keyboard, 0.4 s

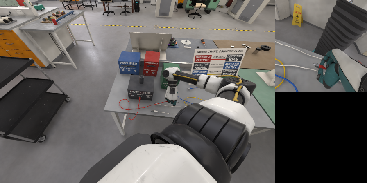R 263 621 378, 24 97 -4, -27 2 -96, 1, tips 17 34 106, 19 56 108, 6 45 63, -10 42 56, -22 42 51. Base. Head -38 52. Camera 1536, 0 79 61, 100 0 0

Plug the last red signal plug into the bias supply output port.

> a12 r36 w27 i1 e15 l2 x1
